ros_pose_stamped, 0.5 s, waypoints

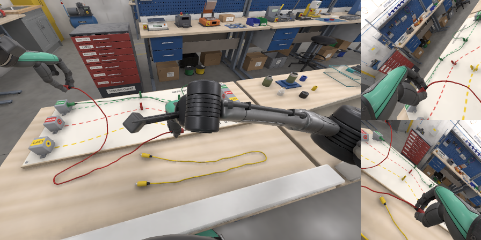R 371 17 155, 7 3 -100, 96 28 8, 8, tips 15 33 124, 24 54 125, 6 57 126, -10 43 56, -22 42 51. L 508 384 223, 10 -1 -99, -98 20 -10, 8, tips 15 -34 125, 24 -56 125, 7 -58 125, -10 -42 56, -22 -42 51. Base. Head 0 42. Camera 115 0 471, 69 0 -73, 0 -100 0
right_pose: {position: {x: 0.3713, y: 0.0171, z: 0.1551}, orientation: {x: 0.601, y: 0.798, z: 0.034, w: 0.018}}
right_gripper: {position: 0.0078}
right_thumb: {thumb_x: 0.0149, thumb_y: 0.0330, thumb_z: 0.1244}
right_index: {index_x: 0.0239, index_y: 0.0544, index_z: 0.1251}
right_middle: {middle_x: 0.0056, middle_y: 0.0572, middle_z: 0.1257}
right_ring: {ring_x: -0.0098, ring_y: 0.0426, ring_z: 0.0560}
right_little: {little_x: -0.0219, little_y: 0.0415, little_z: 0.0509}
left_pose: {position: {x: 0.5077, y: 0.3835, z: 0.2228}, orientation: {x: -0.633, y: 0.772, z: -0.037, w: 0.034}}
left_gripper: {position: 0.0082}
left_thumb: {thumb_x: 0.0153, thumb_y: -0.0341, thumb_z: 0.1249}
left_index: {index_x: 0.0236, index_y: -0.0563, index_z: 0.1253}
left_middle: {middle_x: 0.0071, middle_y: -0.0582, middle_z: 0.1250}
left_ring: {ring_x: -0.0104, ring_y: -0.0424, ring_z: 0.0561}
left_little: {little_x: -0.0219, little_y: -0.0415, little_z: 0.0512}
base: {forward: 0.0000, left: 0.0000, turn_left: 0.000}
head: {pan: 0.001, tilt: 0.739}

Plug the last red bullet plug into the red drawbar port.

right_pose: {position: {x: 0.4275, y: -0.1160, z: 0.2422}, orientation: {x: 0.587, y: 0.807, z: 0.054, w: 0.030}}
right_gripper: {position: 0.0000}
right_thumb: {thumb_x: 0.0177, thumb_y: 0.0577, thumb_z: 0.1148}
right_index: {index_x: 0.0214, index_y: 0.0439, index_z: 0.1208}
right_middle: {middle_x: 0.0054, middle_y: 0.0455, middle_z: 0.1204}
right_ring: {ring_x: -0.0099, ring_y: 0.0427, ring_z: 0.0559}
right_little: {little_x: -0.0215, little_y: 0.0415, little_z: 0.0509}
left_pose: {position: {x: 0.5220, y: 0.3618, z: 0.2069}, orientation: {x: -0.629, y: 0.775, z: -0.044, w: 0.042}}
left_gripper: {position: 0.0000}
left_thumb: {thumb_x: 0.0183, thumb_y: -0.0571, thumb_z: 0.1159}
left_index: {index_x: 0.0219, index_y: -0.0465, index_z: 0.1214}
left_middle: {middle_x: 0.0051, middle_y: -0.0452, middle_z: 0.1180}
left_ring: {ring_x: -0.0101, ring_y: -0.0424, ring_z: 0.0560}
left_little: {little_x: -0.0213, little_y: -0.0411, little_z: 0.0520}
base: {forward: 0.0001, left: 0.0000, turn_left: 0.000}
